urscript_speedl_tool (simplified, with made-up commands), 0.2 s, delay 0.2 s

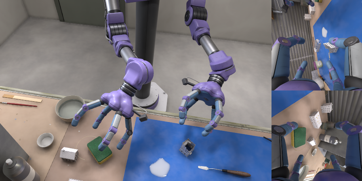R -123 692 379, -54 56 -63, -79 -59 17, 170, tips 0 -95 179, 95 0 179, 0 95 179, -95 0 179. L 236 694 429, -49 37 -79, -46 66 60, 116, tips 0 68 179, 68 0 179, 0 -68 179, -68 0 179. Camera 825, 1 76 65, 100 -2 0

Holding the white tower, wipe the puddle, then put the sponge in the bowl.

right: speedl(in_tool([-0.031, -0.032, 0.113, 0.00, 0.00, 0.00]), a=5)
right: rq_move(45)
right: set_thumb([0.000, 0.020, 0.005])
right: set_index([-0.034, 0.000, 0.004])
right: set_middle([0.000, -0.027, 0.005])
right: set_ring([0.026, 0.000, 0.005])
left: speedl(in_tool([-0.036, 0.011, 0.099, 0.32, -0.20, -0.14]), a=5)
left: rq_move(104)
left: set_thumb([0.000, 0.000, 0.000])
left: set_index([0.000, 0.000, 0.000])
left: set_middle([0.000, 0.000, 0.000])
left: set_ring([0.000, 0.000, 0.000])
